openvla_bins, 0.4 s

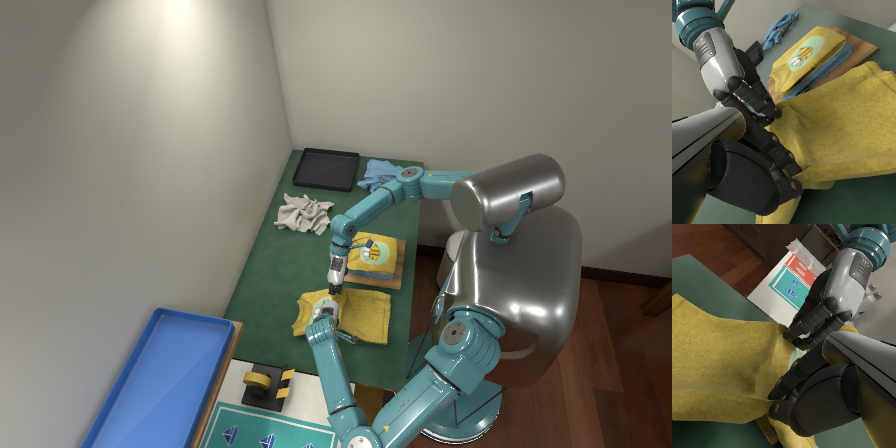R 11 215 1233, 4 65 76, -35 72 -59, 0, tips 13 45 122, 20 55 125, 4 55 125. L -10 311 1158, 5 59 81, -1 81 -59, 0, tips 15 -41 123, 23 -55 124, 5 -56 124. Base. Camera 1195, -5 -62 -78

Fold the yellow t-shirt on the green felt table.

128 126 125 128 128 128 0 128 128 128 128 128 128 128 128 128 128 126 125 127 129 127 0 128 128 128 128 128 128 128 128 128 128 128 128
